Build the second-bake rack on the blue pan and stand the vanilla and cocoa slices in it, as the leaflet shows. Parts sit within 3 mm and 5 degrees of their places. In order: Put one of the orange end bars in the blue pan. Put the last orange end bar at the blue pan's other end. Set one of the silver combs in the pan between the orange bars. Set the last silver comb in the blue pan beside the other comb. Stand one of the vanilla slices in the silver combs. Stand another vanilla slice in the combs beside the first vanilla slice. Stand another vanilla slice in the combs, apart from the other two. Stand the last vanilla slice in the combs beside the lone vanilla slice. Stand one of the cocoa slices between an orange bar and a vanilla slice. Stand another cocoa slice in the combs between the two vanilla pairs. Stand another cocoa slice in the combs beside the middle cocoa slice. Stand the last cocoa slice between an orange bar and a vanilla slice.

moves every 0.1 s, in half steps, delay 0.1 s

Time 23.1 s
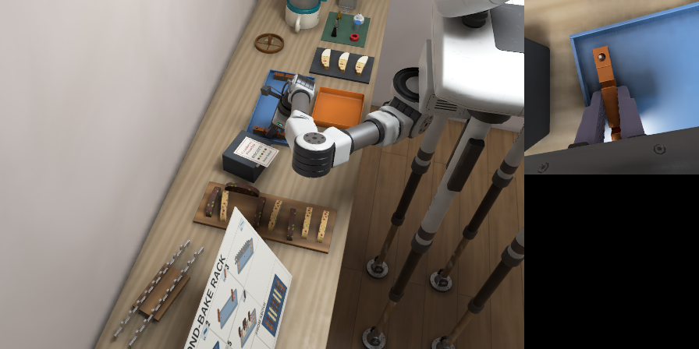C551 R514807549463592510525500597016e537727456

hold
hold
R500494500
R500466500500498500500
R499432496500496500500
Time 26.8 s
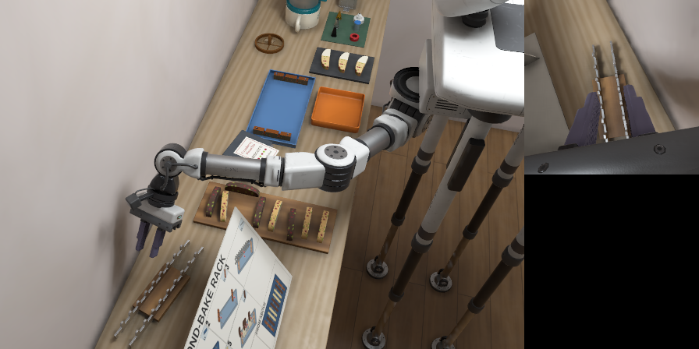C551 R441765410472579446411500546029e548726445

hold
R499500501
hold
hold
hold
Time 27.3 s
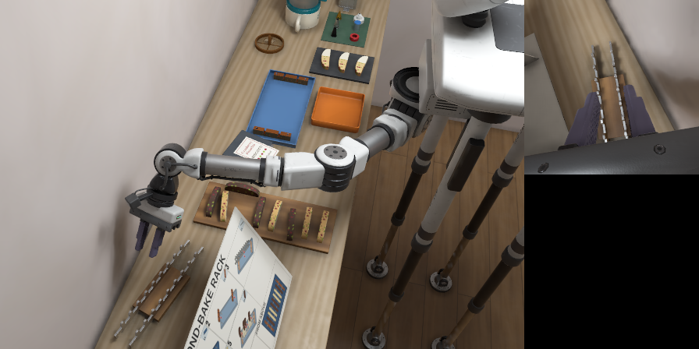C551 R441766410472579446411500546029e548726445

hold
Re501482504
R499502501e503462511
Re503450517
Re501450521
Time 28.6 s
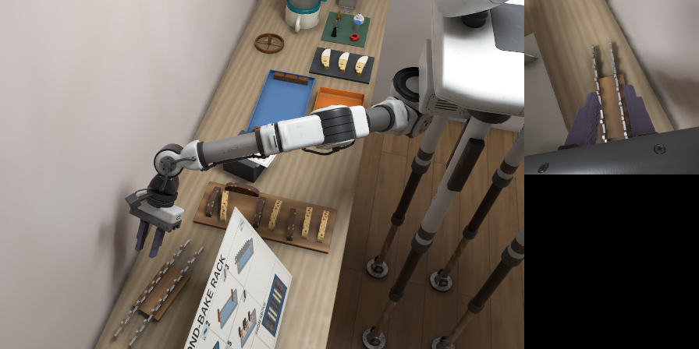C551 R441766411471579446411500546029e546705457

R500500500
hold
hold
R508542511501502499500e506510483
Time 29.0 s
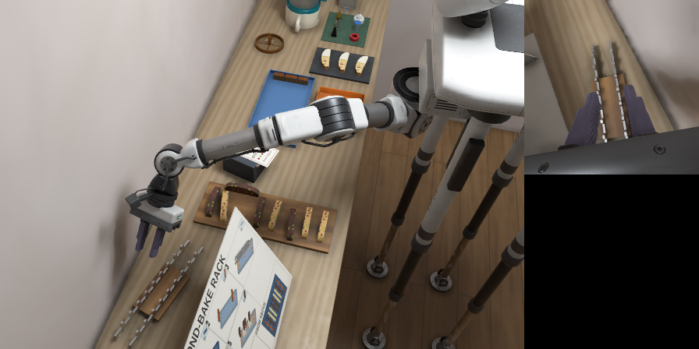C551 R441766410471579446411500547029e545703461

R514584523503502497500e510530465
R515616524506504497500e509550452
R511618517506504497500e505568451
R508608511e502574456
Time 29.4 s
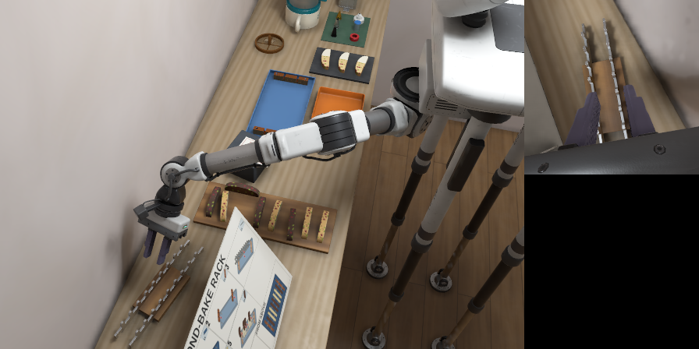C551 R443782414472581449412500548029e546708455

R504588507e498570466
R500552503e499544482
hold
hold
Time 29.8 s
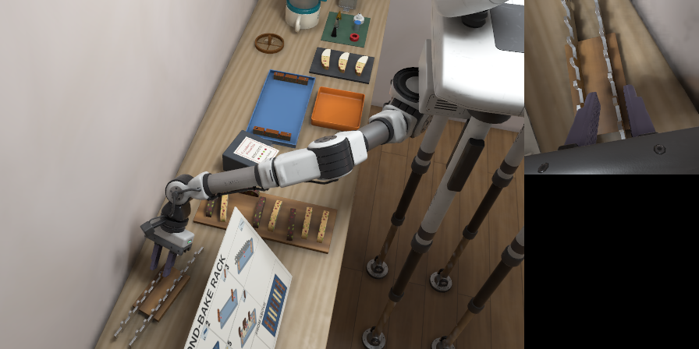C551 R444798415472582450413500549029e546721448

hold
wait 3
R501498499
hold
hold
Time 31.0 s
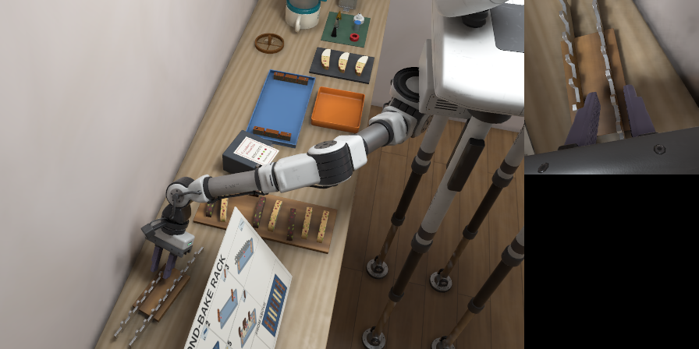C551 R444801416472582450413500549029e546724447

R500520500
R500508500
hold
R500500500501500499471
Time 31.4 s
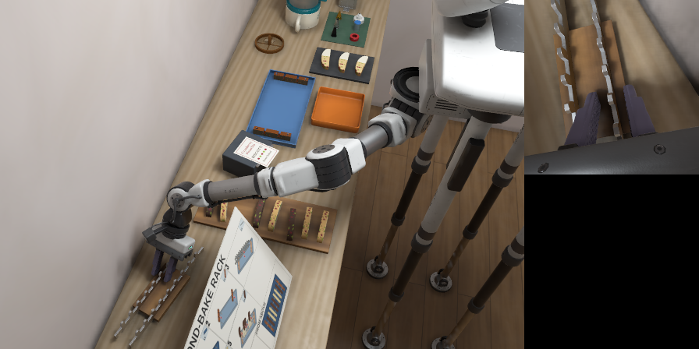C551 R444805416472582450413500549029e546727447

R500500500
hold
hold
hold
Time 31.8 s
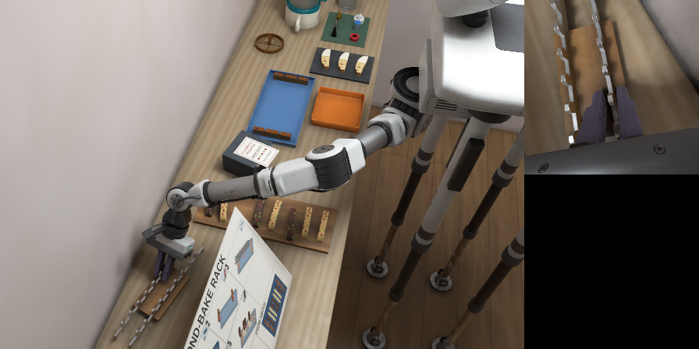C551 R444805416472582450413500549007e546727447

hold
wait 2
R501460501
R507424510500504500500
R531418540500520500500e556446468
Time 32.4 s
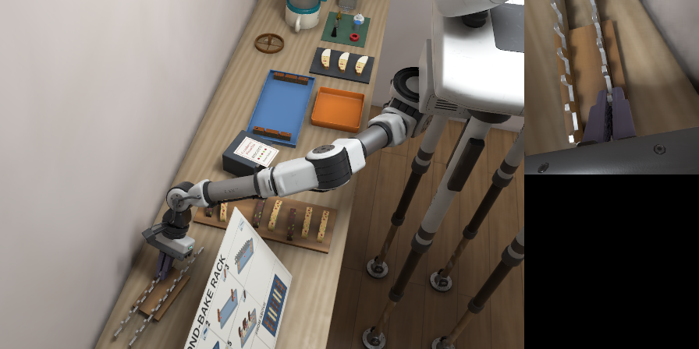C551 R444803416473582450413500549005e546726447

R557446573500536500500e587456446
R573464594500546500500e603474436
R578468603500548500500e601492440
R581470606500550500500e597508444
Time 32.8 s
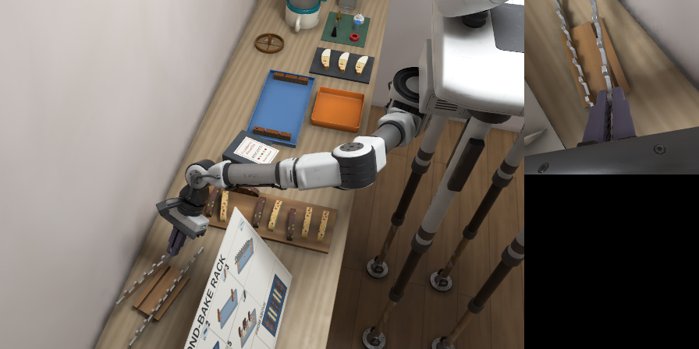C551 R453790428462582457425500566005e561717438

R581470606500550500500e590500457
R579472607501550499500e581510463
R578472608501552499500e574512470
R575474611501552499500
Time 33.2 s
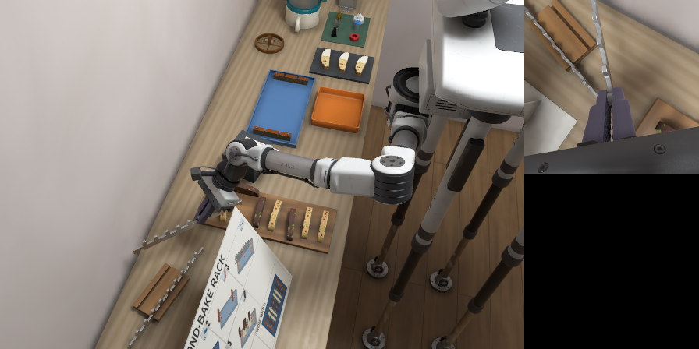C551 R469784450450582472451501587005e579717429

R572474614500554500500
R568476621501556501500
R565480624501558499500
R558480628501560499500
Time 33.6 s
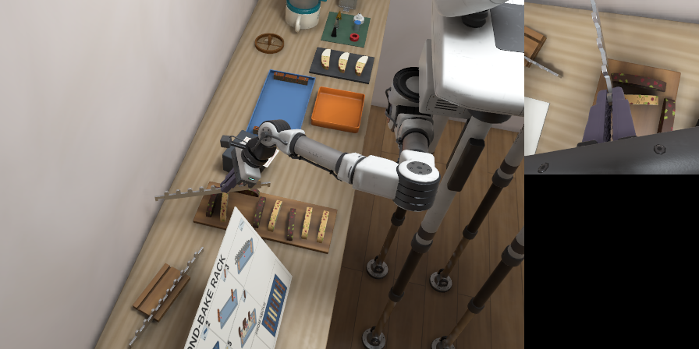C551 R484779473443582492487501599005e591717426

R555482631501562499500
R554482632501562499500
R554484632501562499500
R554488632501562501500e462508507
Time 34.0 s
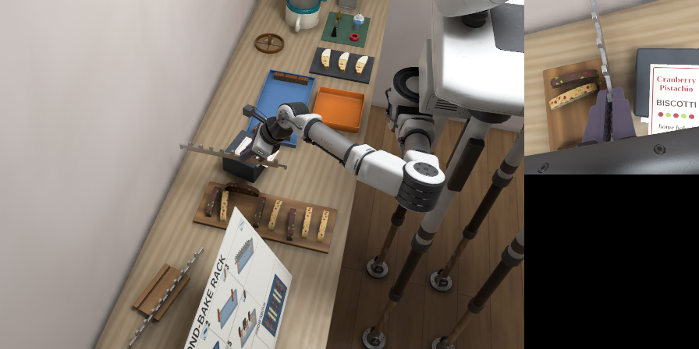C551 R495775498445582515528501596005e591717426

R554494632501562501500
R554504632501560499500
R551512632501560499500
R551520629501558499500
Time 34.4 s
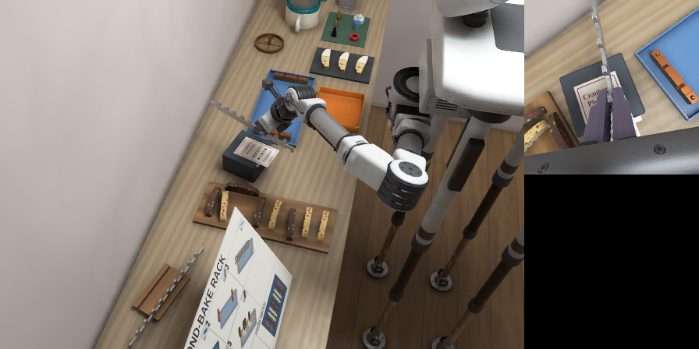C551 R506774525456582536565501576005e581719428

R552526628501556501500
R551528626501556501500
R551530626500556500500
R550530625501554499500
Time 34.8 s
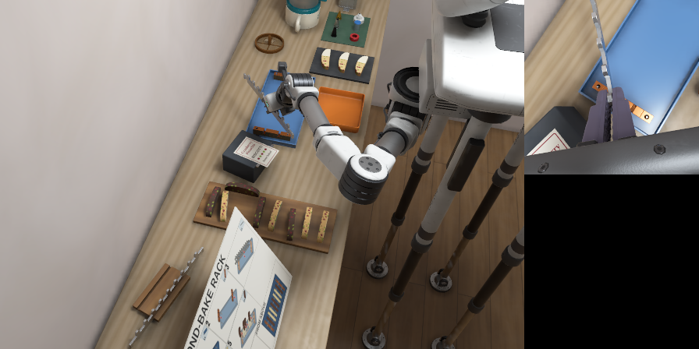C551 R516779551474582551590501544005e561723436

R551530624501552499500
R551532621500552500500
R551532621500552500500
R550532619501552501500
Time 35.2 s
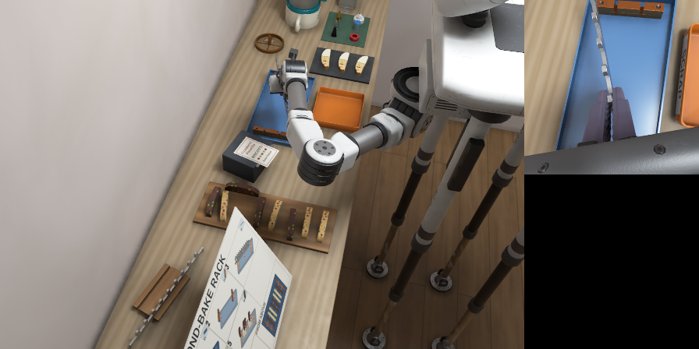C551 R526785576495582556600500508005e539729454

R547530611501548501500
R530520571500532500500
R511506528
R499498501
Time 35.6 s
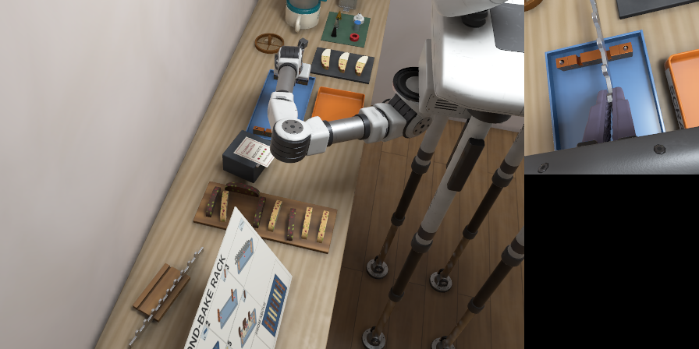C551 R535791598513583555597501476005e525735476

hold
hold
R489506457
R477512413
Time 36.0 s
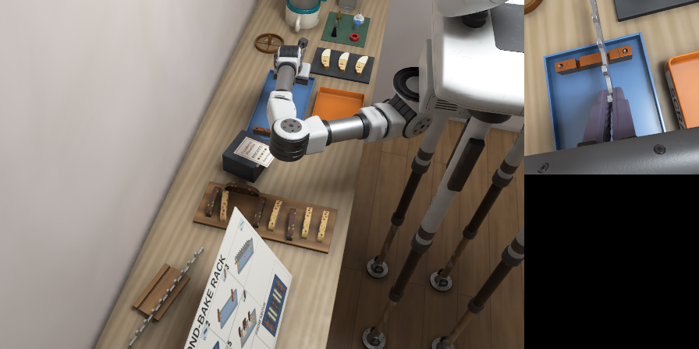C551 R535791598513583555597500476005e524735476

R470516387503498500500
R473518395
R481526426
R491532462
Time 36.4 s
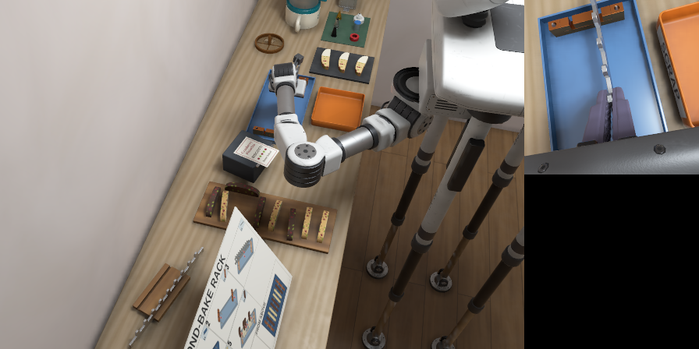C551 R530794579512582556597501477005e535740457

R496524487
hold
hold
hold
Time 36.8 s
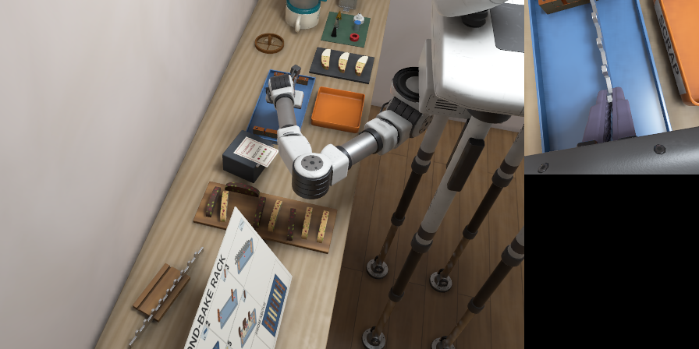C551 R529799574513582556597501476005e538743453

R500502500
R500506500
R500510500
R500510500
R500510500
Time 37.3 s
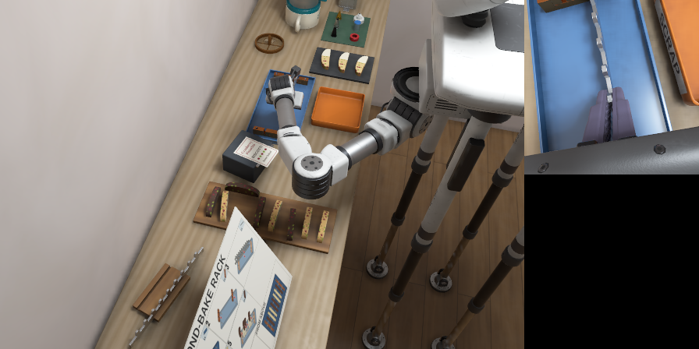C551 R529800574513582556597501477005e538743453

R500510500
R500512500
R500512500
R500512500
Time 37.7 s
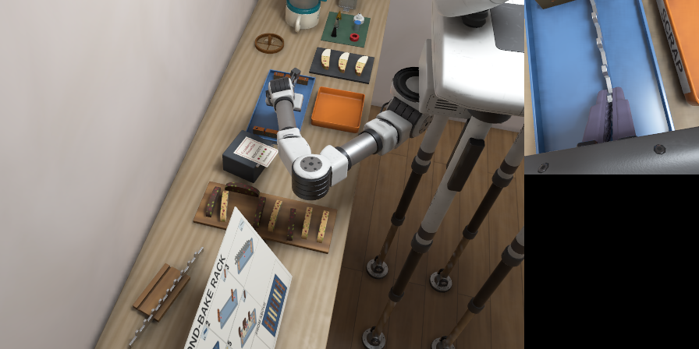C551 R529802574513582556597501477005e538744453

R499512499
R499512499
R500500500500500500500
hold
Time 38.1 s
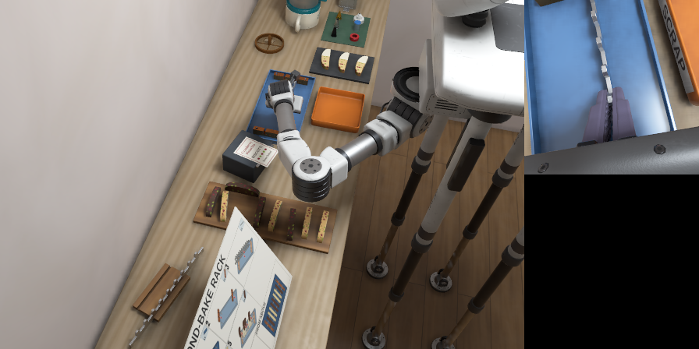C551 R529804574513582557597501477005e538746453

R500500500
hold
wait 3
R501500499497502500500
hold
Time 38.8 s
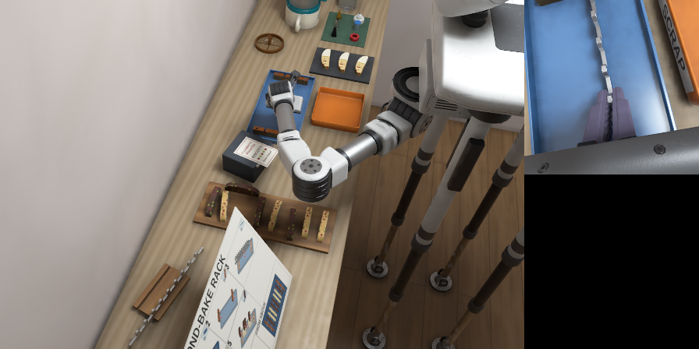C551 R529804574513582557597501477005e538746453

R501502499
R501502501500502500500
R500500500
R500500500500498500500
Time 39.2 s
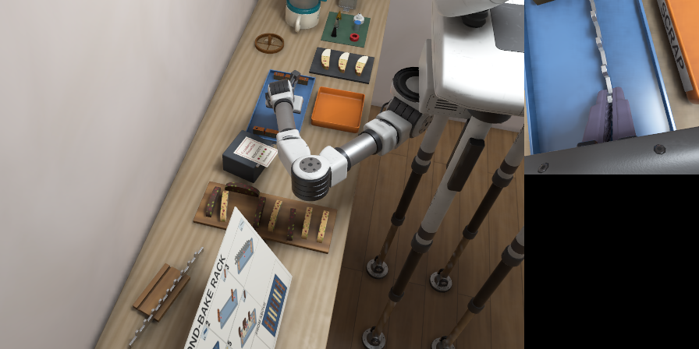C551 R529804574514582555597501475005e538745453

R497500500
hold
hold
hold
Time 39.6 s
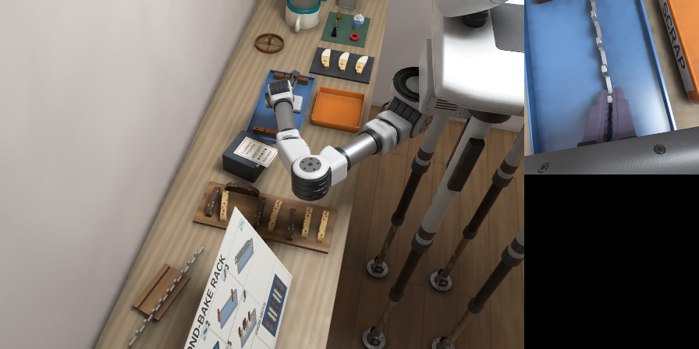C551 R529804574513582555597501476005e538745453

R500500500
hold
R500504500
R500506500
R500510500
R500510500
R500500500500500500500
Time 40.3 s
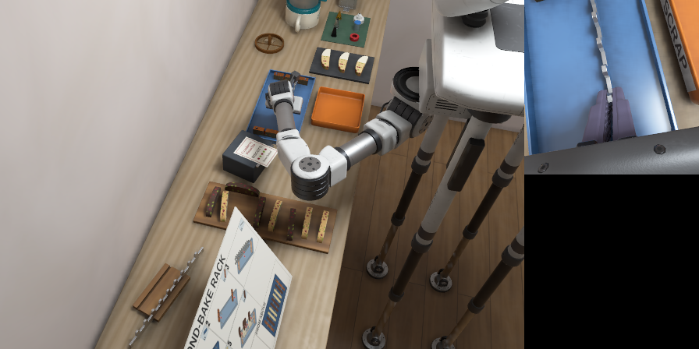C551 R529805574513582555597501476005e537745453

R500500500500500500500
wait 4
R500500500500500500513
hold
hold
hold
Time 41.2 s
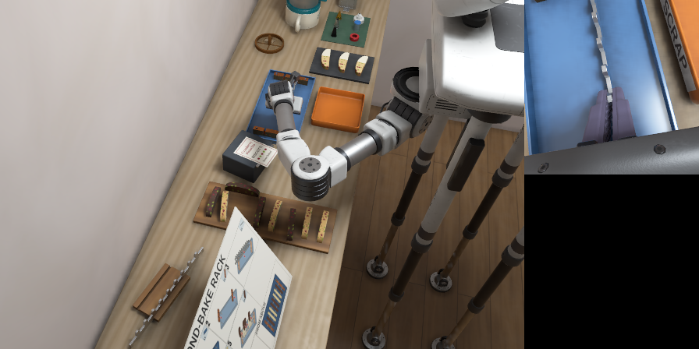C551 R529805574513582555597501476005e538745453

hold
hold
hold
R500480497500498500500
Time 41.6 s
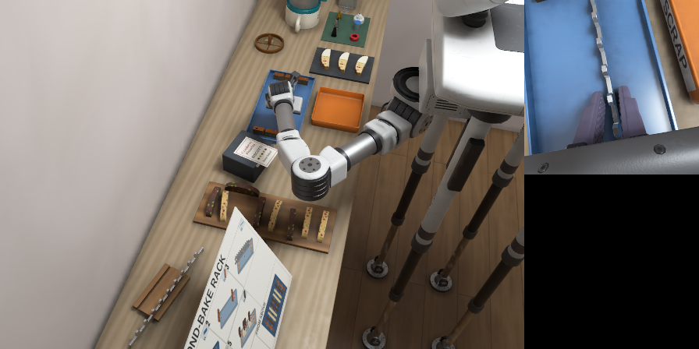C551 R529805574513582555597501476018e538745453

R494450494500496500504
R473428476500480500500
R443424450501460499503
R422426431501444499500
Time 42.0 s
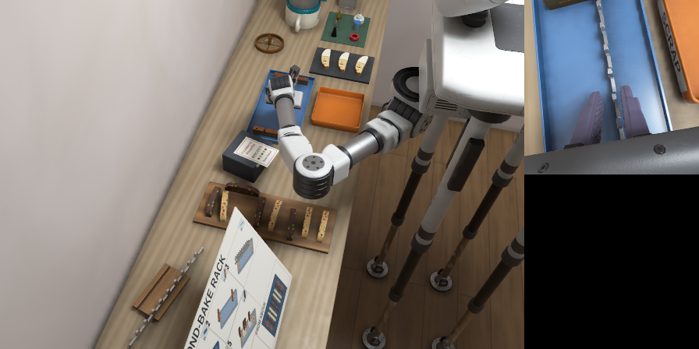C551 R527797572510582556598501481022e539741451

R413426426501440499503
R413432423500438500500
R416440417500438500500
R420452407500438500500
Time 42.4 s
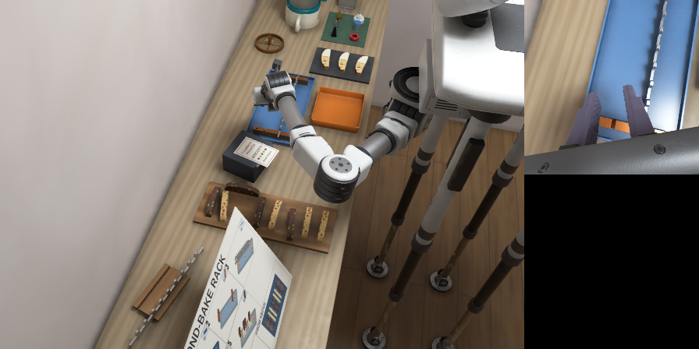C551 R510782557488582556598500522028e552730441

R426464399500438500500
R429478390500438500500
R433490383500438500500
R436500378500438500500
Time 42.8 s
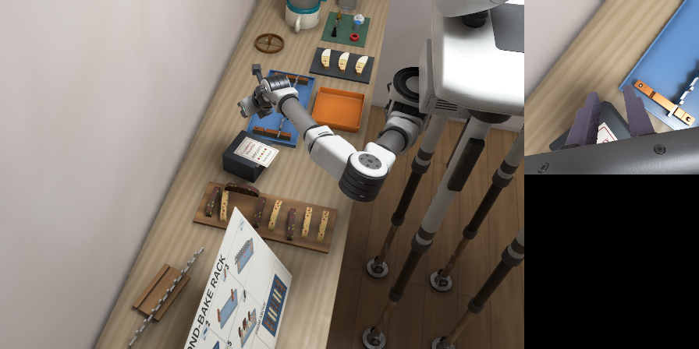C551 R495774537465582546579500561028e565720435

R442504375499440501500
R445508372499440501500e541492485
R449512371499438501500e531518481
R453518369500438500500e524518485
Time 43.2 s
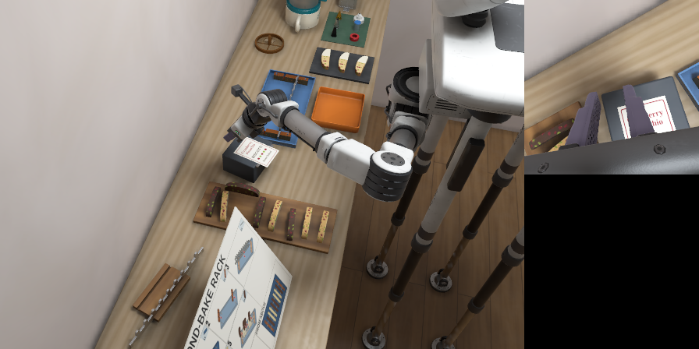C551 R483774511449582527547500588028e576716431

R456522369500438500500e518508490
R459524369499438501500
R462524369499438501500
R463524368497438500500
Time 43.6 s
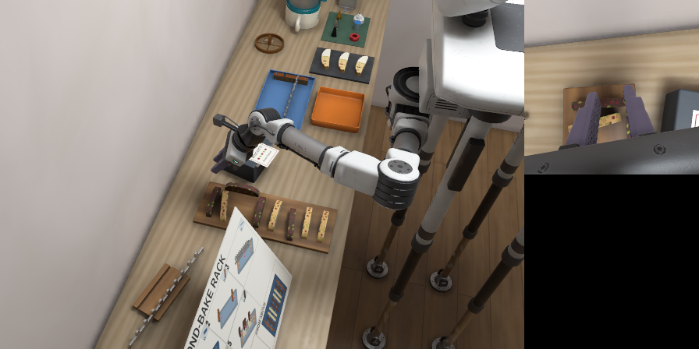C551 R474778485442582504505499600028e580718429

R465524369497438500500
R463526371499438501500
R466526371499438501500
R466526371500438500500
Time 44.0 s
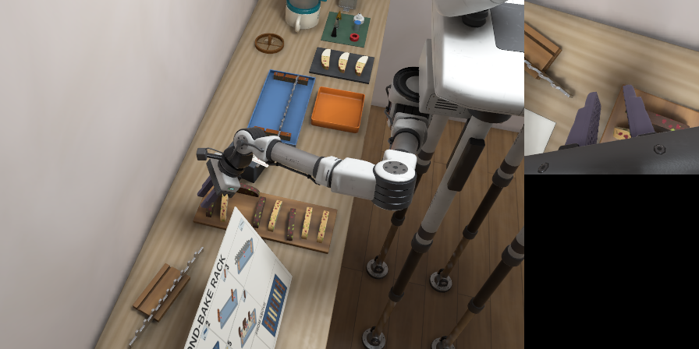C551 R467783458446581478463500593028e578720429

R467526372500438500500
R467526372500438500500
R469526377497440500500
R476538404497452500500
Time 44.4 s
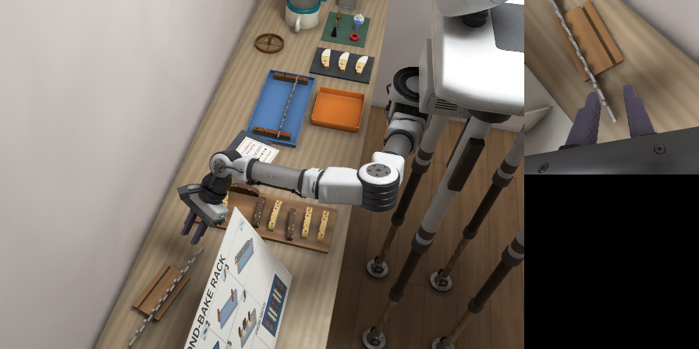C551 R461788431460582458427499568028e570725431

R485554442497470500500
R493550476500488500500
R497528494
R500506500500500500500
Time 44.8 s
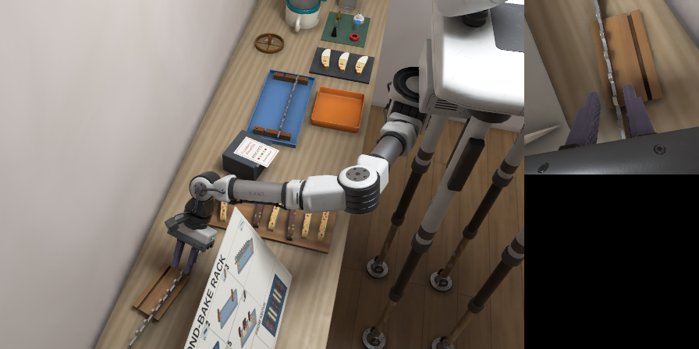C551 R458797417472581449413500549028e562731433

hold
R499500501
R499504501
R499516501
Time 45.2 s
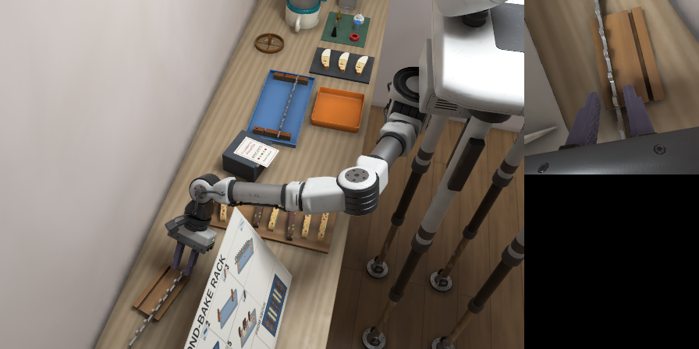C551 R458798417472581449413500549028e562732433

R500528503499500501500
R499534504
R500532503
R500518500
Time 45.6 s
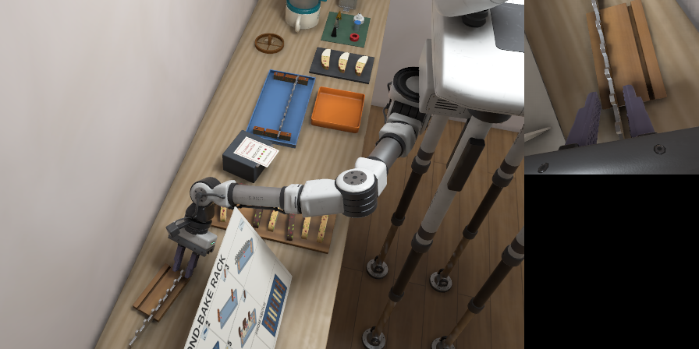C551 R458803417471581448413500549028e561734433

hold
R500500500500500500472
hold
hold
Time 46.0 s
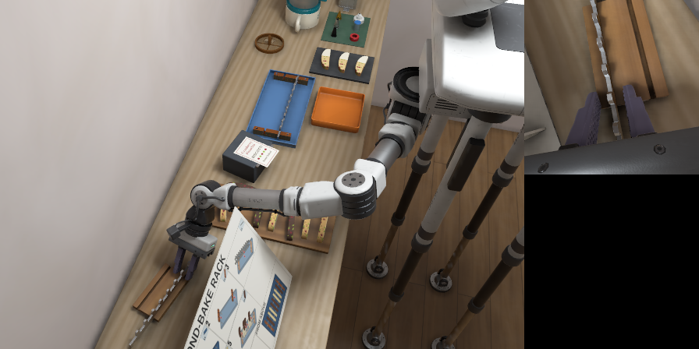C551 R458805417471581448413500549028e561735433

hold
hold
hold
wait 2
R500460500
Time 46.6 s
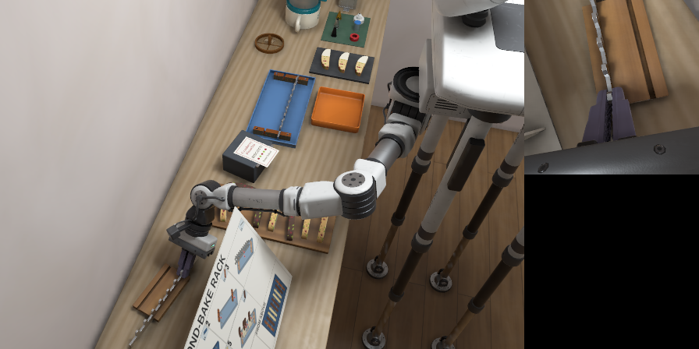C551 R458805417471581448413500549005e561735433

R504424507500502500500
R522414540500514500500
R542438577500526500500e552440485
R554452598500534500500e561446482
